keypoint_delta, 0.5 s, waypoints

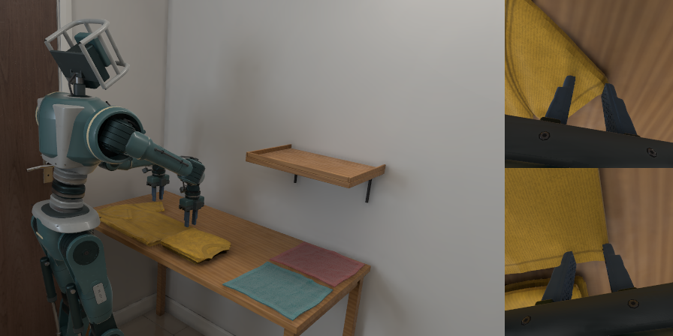R -217 715 1751, -2 100 -1, 61 1 79, 34. L -429 715 2053, -1 100 0, 62 0 79, 34. Base. Camera 754, 2 24 97, 100 -8 0

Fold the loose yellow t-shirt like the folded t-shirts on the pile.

R501525498500500503500499502 L501524501500501501500501501 B500500500
